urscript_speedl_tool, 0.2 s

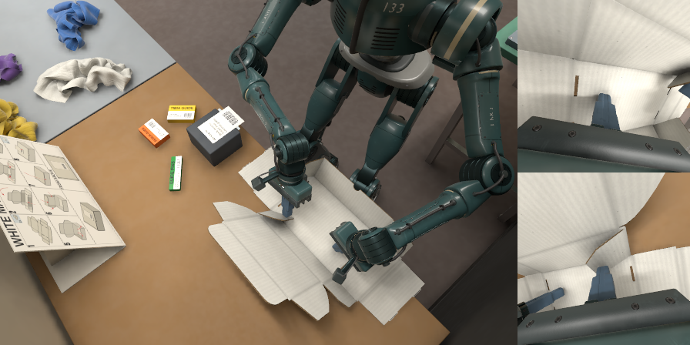R 12 947 401, -7 94 -33, -62 21 75, 0. L 139 985 316, -24 92 29, -57 -38 73, 0. Base. Camera 1001, -6 88 48, 100 7 0

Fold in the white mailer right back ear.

speedl(in_tool([-0.035, 0.003, -0.173, 0.00, 0.00, 0.00]), a=5) # right
rq_move(255) # right
speedl(in_tool([0.000, 0.000, 0.000, 0.00, 0.00, 0.00]), a=5) # left
rq_move(255) # left
set_base([0.000, 0.000, 0.00])
